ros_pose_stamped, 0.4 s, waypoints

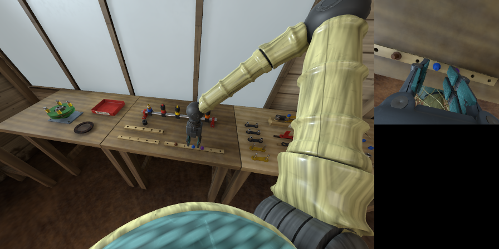R 567 -254 60, 0 0 -100, -55 -84 0, 44. Head -22 43. Camera 127 -32 666, 67 -28 -69, -38 -93 0
pose: {position: {x: 0.5667, y: -0.2535, z: 0.0600}, orientation: {x: -0.958, y: 0.285, z: 0.000, w: 0.002}}
gripper: {position: 0.0438}
head: {pan: -0.389, tilt: 0.755}

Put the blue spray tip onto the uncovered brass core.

pose: {position: {x: 0.5680, y: -0.2540, z: 0.0571}, orientation: {x: -0.959, y: 0.285, z: 0.000, w: 0.001}}
